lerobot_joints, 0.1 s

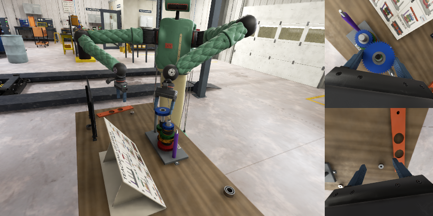R joints 87 62 -108 122 -103 73 102, 621 -305 904, 0 1 -100, -64 -77 0, 76. L joints 106 23 -126 97 -98 48 61, 861 29 970, 33 -9 -94, -29 -96 -1, 83. Torso joints 751. Base. Camera 1712 137 1395, -89 -12 -43, -16 99 6
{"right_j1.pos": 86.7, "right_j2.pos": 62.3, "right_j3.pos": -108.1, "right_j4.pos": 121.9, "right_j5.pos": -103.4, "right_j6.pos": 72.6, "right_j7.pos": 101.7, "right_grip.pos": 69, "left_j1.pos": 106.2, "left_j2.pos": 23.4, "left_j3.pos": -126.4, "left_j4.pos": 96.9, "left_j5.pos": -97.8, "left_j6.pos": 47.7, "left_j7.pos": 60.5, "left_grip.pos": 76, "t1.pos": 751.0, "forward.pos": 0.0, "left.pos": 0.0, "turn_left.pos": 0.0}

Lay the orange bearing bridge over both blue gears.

{"right_j1.pos": 84.4, "right_j2.pos": 67.0, "right_j3.pos": -109.5, "right_j4.pos": 123.3, "right_j5.pos": -106.5, "right_j6.pos": 70.3, "right_j7.pos": 100.3, "right_grip.pos": 69, "left_j1.pos": 106.3, "left_j2.pos": 23.5, "left_j3.pos": -126.2, "left_j4.pos": 97.1, "left_j5.pos": -97.9, "left_j6.pos": 47.8, "left_j7.pos": 60.5, "left_grip.pos": 64, "t1.pos": 751.3, "forward.pos": 0.0, "left.pos": -0.1, "turn_left.pos": 0.0}
